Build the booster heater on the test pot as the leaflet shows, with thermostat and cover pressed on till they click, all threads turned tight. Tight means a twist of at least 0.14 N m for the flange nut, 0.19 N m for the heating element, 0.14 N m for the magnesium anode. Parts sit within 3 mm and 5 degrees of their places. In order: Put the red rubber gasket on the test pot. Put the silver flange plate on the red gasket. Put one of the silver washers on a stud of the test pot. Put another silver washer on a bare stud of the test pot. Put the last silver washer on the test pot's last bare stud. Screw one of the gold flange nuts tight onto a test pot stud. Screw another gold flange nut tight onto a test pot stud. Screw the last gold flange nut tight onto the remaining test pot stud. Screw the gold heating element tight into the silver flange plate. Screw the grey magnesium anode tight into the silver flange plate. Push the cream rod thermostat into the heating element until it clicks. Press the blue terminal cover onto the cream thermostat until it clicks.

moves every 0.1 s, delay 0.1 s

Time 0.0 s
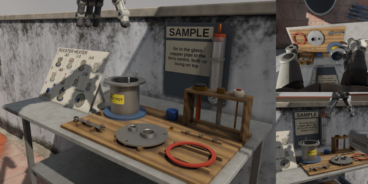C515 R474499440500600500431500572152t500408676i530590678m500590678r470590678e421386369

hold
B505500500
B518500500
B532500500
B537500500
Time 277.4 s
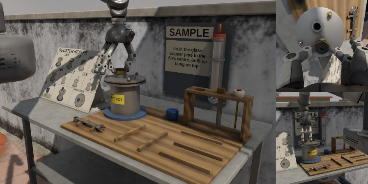C515 R480546513502600497410500456039t500467675i530596676m500530678r470594677e405445456

hold
hold
R500499499500499500500t500514496i500499500m500477492
R500499499500498500500t500505499m500492498
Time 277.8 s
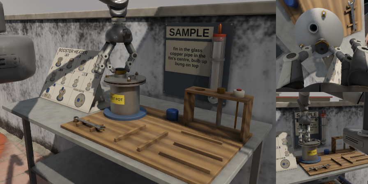C515 R480546513502600497409501459039t500467675i530596676m500530678r470594677e405445456

R500499499500496500500t500499500i500501500m500501500
R500499499500490500500t500498500i500501500m500502500
R500500499499473501500t500497500m500503500
R500500499499456501500t500496500m500504500
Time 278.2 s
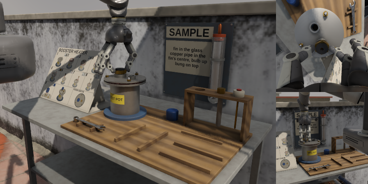C515 R480546513502600497415500447044t500465676i530596676m500532679r470594677e407443456

R500500500499448501500t500491500i500514492m500508500r500515492
R500499500499446502500t500491500i500519489m500508499r500517491
R500499500499447502500t500492500i500519488m500505499r500517490
R501499500499447502500t500499500i500514490m500501500r500515489
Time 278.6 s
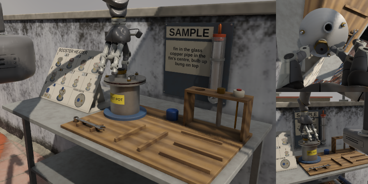C515 R480546513502600497478497402060t500456676i530611668m500540678r470608669e414435452

R500500499499447502500i500510492r500513490
R501500500500447501500t500503500i500507494r500510492
R501500500500447501500t500502500
R500499500499447502500i500502498
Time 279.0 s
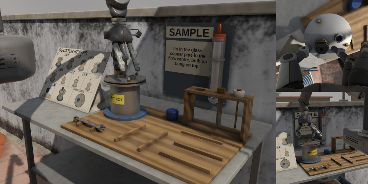C515 R480546513502600497557497418061t500456676i530623658m500541678r470623658e422429449

R500499500499448502500r500501499
R500499501499448502500
R500500500499447502500e515495494
R500500500499447501500
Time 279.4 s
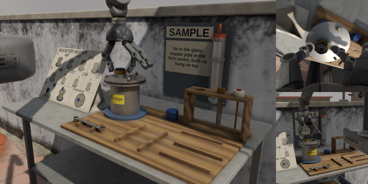C515 R480546513502600497599498486060t500457676i530624657m500541678r470624657e430425446

R500500500499447501500
R500500500499447502500
R500500500499448502500
R500499500499448502500
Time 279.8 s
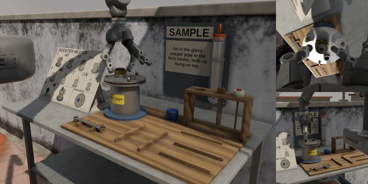C515 R480546513502600497577500563060t500457676i530624657m500541678r470625657e438423442

R499499500499447502500
R500500500500451502500
R500500500500470501500
R500500500500490500500
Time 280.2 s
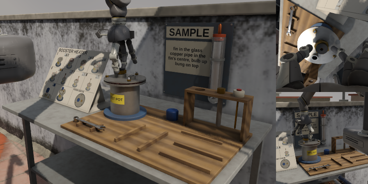C515 R480546513501600498513502599060t500457676i530624657m500541678r470625657e444422440

hold
hold
Rt500504500m500495500
R500500499500502500500t500512500m500488500
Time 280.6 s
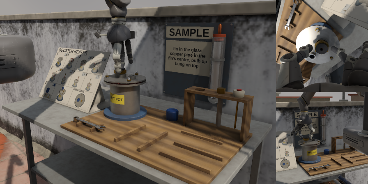C515 R480546513502600498510502600060t500457676i530624657m500540678r470625657e444422440

Rm500488500
R500500500500502500500t500512500m500494500
R500500500500503500500t500501500m500498499
R500500500500507500500t500506498i500498502m500487496r500497502
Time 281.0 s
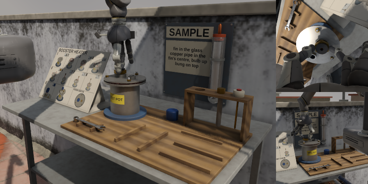C515 R480546513502600498513502599042t500466676i530624657m500532679r470625657e444422440

R500500500500525500500t500513496i500495504m500476492r500493506
R501500500500544499500t500519494i500492506m500469489r500493506
R500500499501552498500i500492506r500492506
R500500499501554498500t500520494i500492506m500470489r500492506
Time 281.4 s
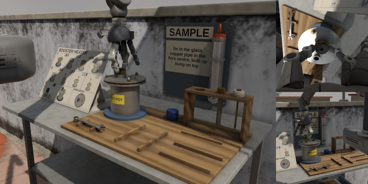C515 R480546513501600497557502582040t500467676i530618662m500530678r470618663e439423442

R501500499501554499500i500492505r500492506
R501500499501554498500t500519494i500492505m500469489r500492505
R500500499501553498500i500492505r500492505e478506508
R501500499501553498500i500494504r500492505
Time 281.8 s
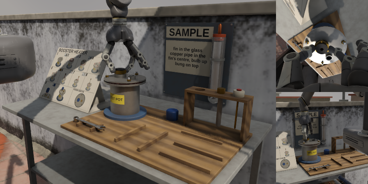C515 R480546513501600497599499513040t500467675i530609668m500530678r470608670e431425445

R501500499500553498500i500494504r500492505
R500500499500553498500i500494504r500494503
R500500499500553498500i500493504r500497501
R500500498500554497500i500493504m500469488r500498500
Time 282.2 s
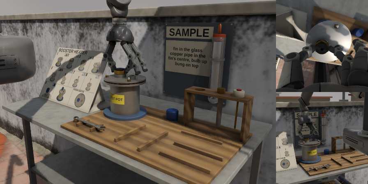C515 R480546513501600497577498436040t500467675i530601673m500530678r470599675e423429449

R500500499500554497500i500494503r500497501
R500500498500553498500r500496502
R500500498500553498500
R500500498500553498500
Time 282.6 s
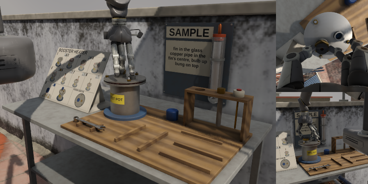C515 R480546513501600498505498400040t500467675i530595676m500530678r470596676e415434452

R500500499500553498500
R500500499500553499500
R500500499500554499500
R500500499500550499500
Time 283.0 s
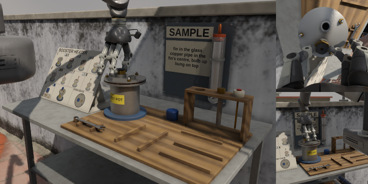C515 R480546513501600498430499429040t500467675i530594676m500530678r470595677e408442455

R500500499500530499500
R500500499499510500500
R500500499499501500500
hold
